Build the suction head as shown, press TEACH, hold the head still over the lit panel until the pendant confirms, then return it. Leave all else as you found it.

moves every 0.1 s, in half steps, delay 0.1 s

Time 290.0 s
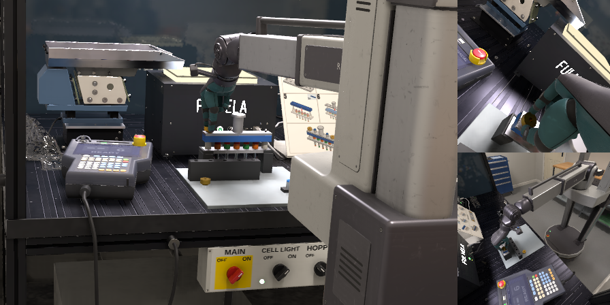C514 R492601716499600500472500596005t514530622i516564622m506535581r491530575l483532565e515548668

Rt495499500i505503500
Rt489502500i511499500
Rt486506500i513494500
Rt489508500i510493500
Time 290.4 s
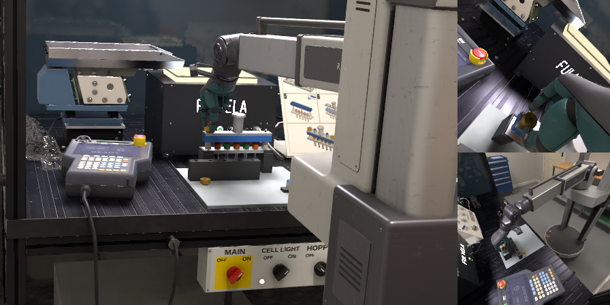C514 R492601716499600500472500596009t510527622i521569623m506535581r491530575l483532565e515548668

Rt497509500i503491499
Rt506512499i496488498
Rt511515497i493485496
Rt513511498i494490497
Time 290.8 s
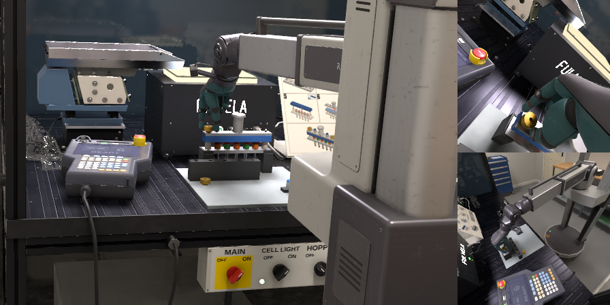C514 R492601716499600500472500596000t501535622i529558622m506535582r491530575l483532565e515548668

hold
Rt512511497i494491497
Rt513511496
Rt513512495i494490496
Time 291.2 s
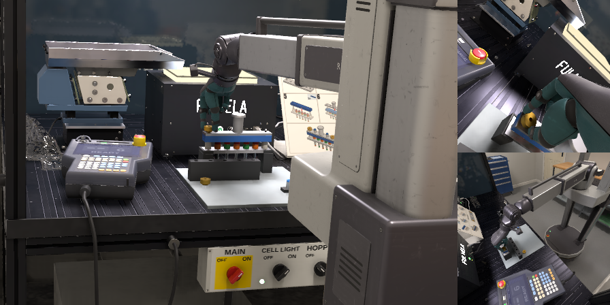C514 R492601716499600500472500596000t503535622i526559622m506535581r491530575l483532565e515548669

Rt514513495
Ri495488496
Rt512516494
Rt511516494i497487497
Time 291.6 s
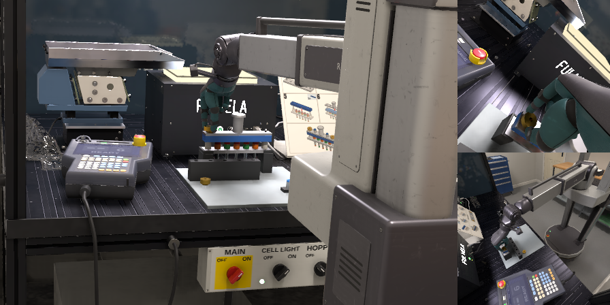C514 R492601716499600500472500596002t509531622i520562622m506535581r491530575l483532565e515548668

Rt505501499i497502500
Rt503497499i499505500
Rt501496499i500506500
Rt497498499i503504500
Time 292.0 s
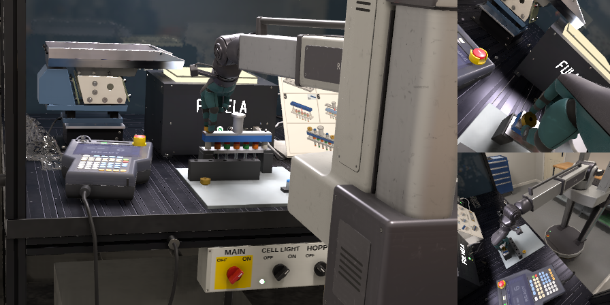C514 R492601716499600500472500596006t515529622i515566623m506535581r491530575l483532565e515548668

Rt491501500i508500500
Rt486505500i512496500
Rt487507500i513493500
Rt494508500i507492500
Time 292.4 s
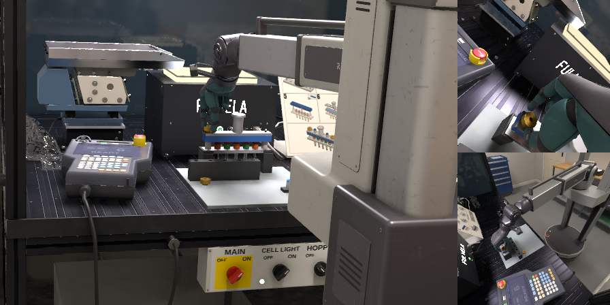C514 R492601716499600500472500596008t506529622i524568623m506535581r491530575l483532565e515548669

Rt503511499i499489498
Rt510514498i493486497
Rt511515497i492486496
Rt512510498i494491497
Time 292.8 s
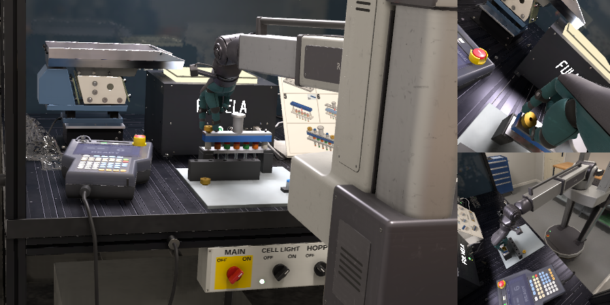C514 R492601716499600500472500596000t502536622i528558622m506535582r491530575l483532565e515548669

Rt512510497
R502500500t513511497
Rt513512496i495490497
Rt513512495i494490496
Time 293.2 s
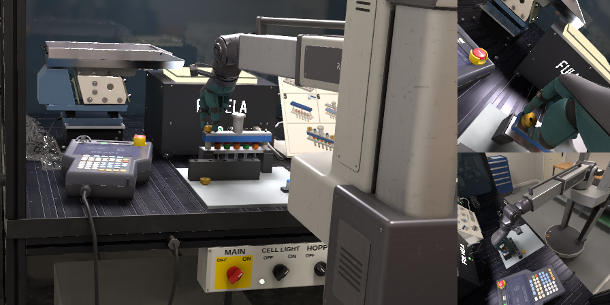C514 R492601716499600500472500596000t504534622i526559622m506535581r491530575l483532565e515548668

Rt514513495i494489496
Rt513514494i495487496
Rt512516494i497487496
hold
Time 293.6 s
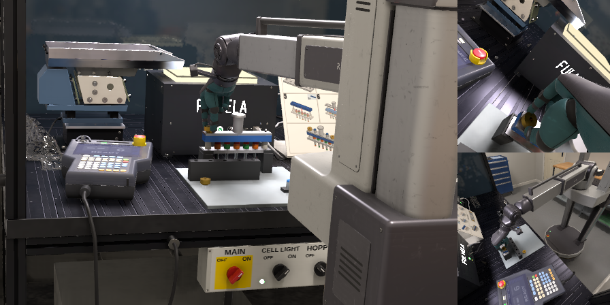C514 R492601716499600500472500596003t510531622i519563622m506535581r491530575l483532565e515548668

Rt503499499i499503500
Rt501496499i500506500
Rt498496499i501505500
Rt493499500i506502500
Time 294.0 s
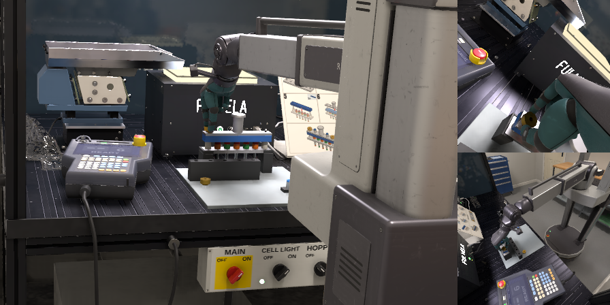C514 R492601716499600500472500596007t515529622i516566622m506535581r491530575l483532565e515549668

Rt488503500i512498500
Rt486507500i513494500
Rt491508500i509493500
Rt499510499i501491499
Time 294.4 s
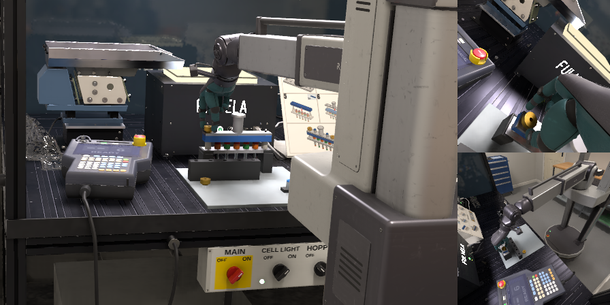C514 R492601716499600500472500596006t503530622i527566623m506535581r491530575l483532565e515548668

Rt508513498i495487497
Rt511515497i492485496
Rt513510498i495490497
Ri495491497
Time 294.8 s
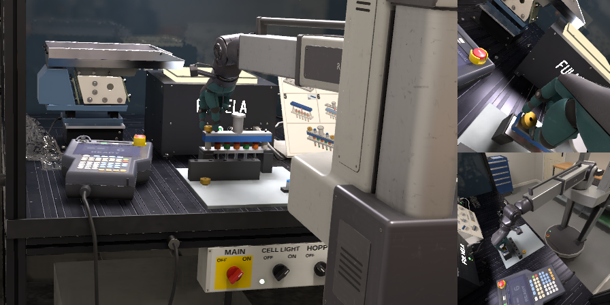C514 R492601716499600500472500596000t502536622i528558622m506535582r491530575l483532565e515548668

hold
Rt513511497i495490497
Rt513512496i494490497
Rt514513495i494489496
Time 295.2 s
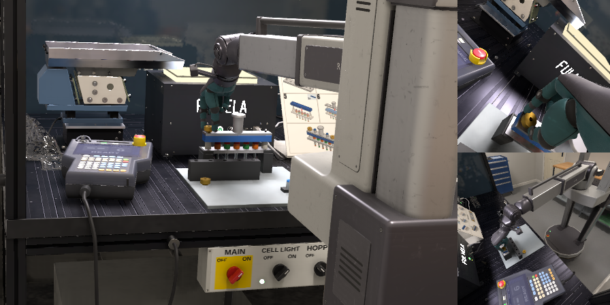C514 R492601716499600500472500596000t504534622i525560622m506535581r491530575l483532565e515548668

Rt513514494i494488496
Rt512515494
hold
Rt504500499i498502500
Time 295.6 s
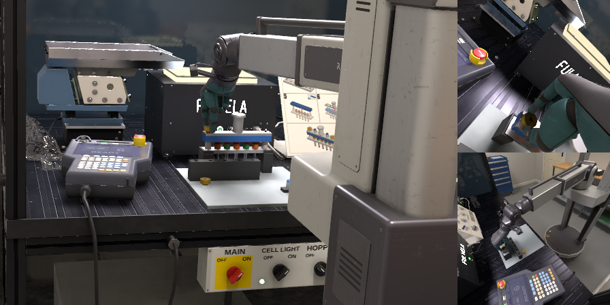C514 R492601716499600500472500596003t511531622i517563622m506535581r491530575l483532565e515548668

Rt502497499i499505500
Rt501497499i500506500
Rt496498500i504503500
Rt490501500i509500500
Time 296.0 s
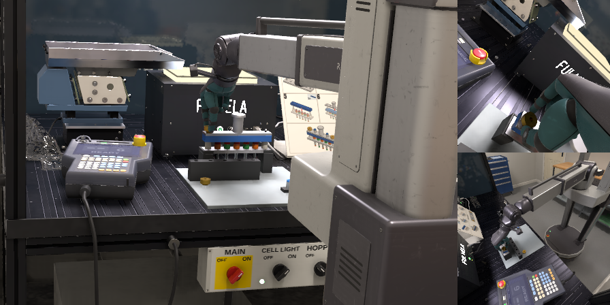C514 R492601716499600500472500596008t514528622i516568622m506535581r491530575l483532565e515548668

Rt486505500i513495500
Rt488507500i512493500
Rt496509500i505492500
Rt505512499i497489498
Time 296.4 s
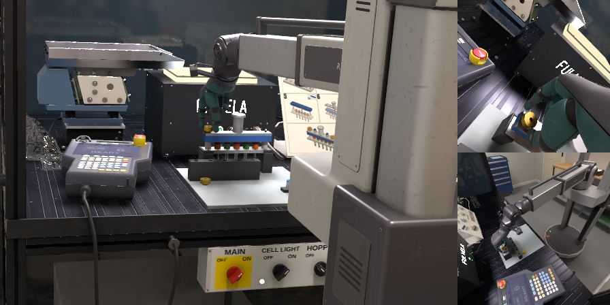C514 R492601716499600500472500596004t501531622i529565623m506535581r491530575l483532565e515548668

Rt511515497i492485496
Rt513511498i494489497
Ri495491497
Rt512510497i495491497
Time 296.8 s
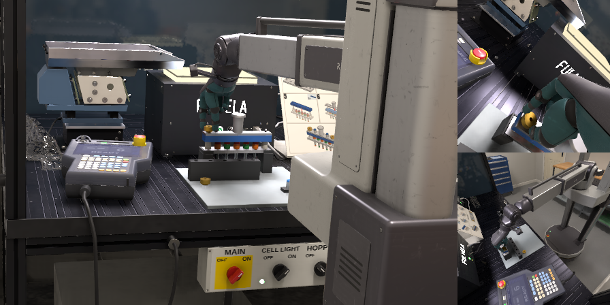C514 R492601716499600500472500596000t502536622i527558622m506535582r491530575l483532565e515548668

Rt512511496i494491497
Rt513512496
Rt513513495i495489496
Rt513514494i495488496
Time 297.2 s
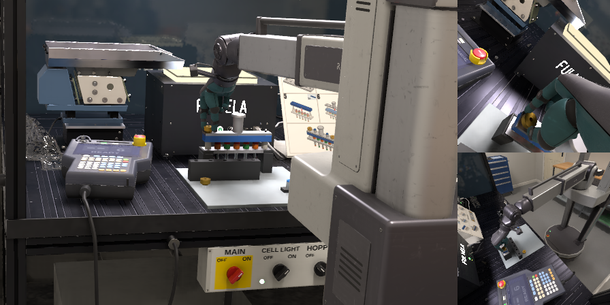C514 R492601716499600500472500596000t505533622i523561622m506535581r491530575l483532565e515548668

Rt513515494
Ri497487496
Rt505501499i497502500
Rt502498499i498504500
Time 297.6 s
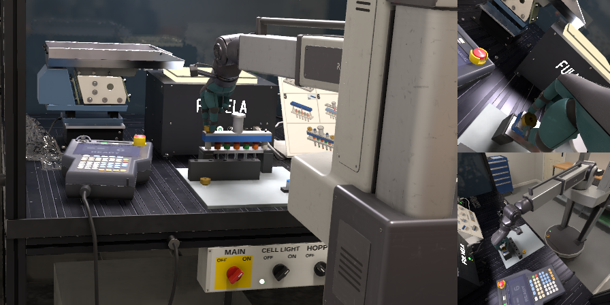C514 R492601716499600500472500596003t512531622i517564622m506535581r491530575l483532565e515549668

Rt501496499i499506500
Rt498497500i502504500
Rt493500500i508501500
Rt487504500i512497500
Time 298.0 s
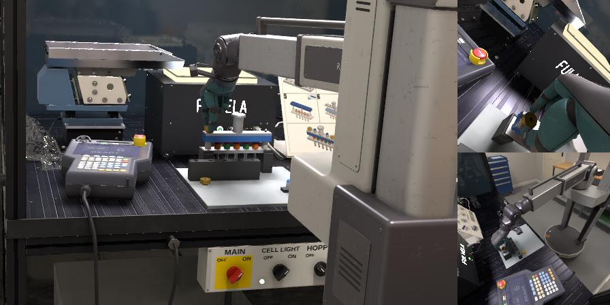C514 R492601716499600500472500596010t514527622i516569622m506535581r491530575l483532565e515548668

Rt487507500i513493500
Rt492508500i507492500
Rt501510499i500490499
Rt509514498i494487497
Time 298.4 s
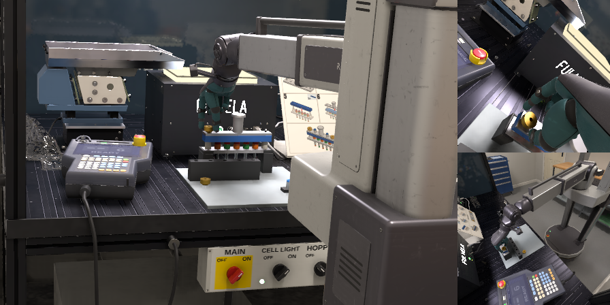C514 R492601716499600500472500596001t500533622i530563623m506535581r491530575l483532565e515548668

Rt512515497i493486496
Rt512510498i495491497
Ri495491497
Rt513511497i495491497
